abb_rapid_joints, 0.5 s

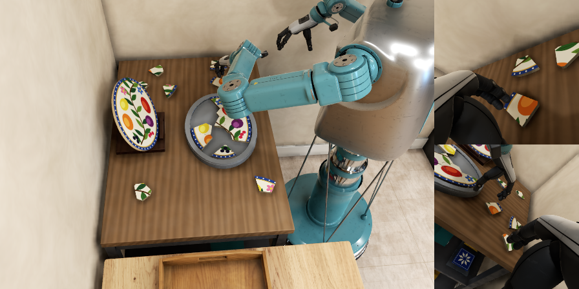R joints 15 38 -24 141 34 -87 19, 366 -165 153, 0 0 -100, 85 52 0, 96, tips 15 -12 123, 21 106 124, 4 106 125. L joints 68 26 -89 94 31 -64 68, 519 57 70, -3 -1 -100, -97 23 2, 79, tips 14 0 124, 24 -94 125, 6 -94 126. Torso joints 334. Base. Camera -90 1035 1107, 35 -52 -78, -82 -57 2
T_ROB_R: MoveAbsJ [14.9,38.3,-23.9,140.7,34.2,-87.3,18.6], vmax, fine, tool0;
T_ROB_R: g_MoveTo 96.0;
T_ROB_R: Set_thumb [15.1,-12.1,123.1];
T_ROB_R: Set_index [21.2,105.7,124.2];
T_ROB_R: Set_middle [4.1,106.4,125.3];
T_ROB_L: MoveAbsJ [68.3,25.6,-88.8,94.2,31.4,-63.7,67.6], vmax, fine, tool0;
T_ROB_L: g_MoveTo 79.2;
T_ROB_L: Set_thumb [14.5,0.4,124.4];
T_ROB_L: Set_index [23.7,-93.9,125.3];
T_ROB_L: Set_middle [6.3,-93.7,125.5];
Set_torso [334.2];
Set_base [0.0,0.0,0.0];

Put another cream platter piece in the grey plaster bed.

T_ROB_R: MoveAbsJ [14.9,38.4,-23.9,140.7,34.3,-87.2,18.6], vmax, fine, tool0;
T_ROB_R: Set_thumb [15.0,-12.0,123.1];
T_ROB_R: Set_index [21.2,105.6,124.3];
T_ROB_R: Set_middle [4.0,106.3,125.3];
T_ROB_L: MoveAbsJ [72.1,6.3,-90.1,66.3,47.0,-46.9,38.5], vmax, fine, tool0;
T_ROB_L: Set_thumb [14.6,0.4,124.4];
T_ROB_L: Set_index [23.7,-93.4,125.2];
T_ROB_L: Set_middle [6.3,-93.9,125.5];
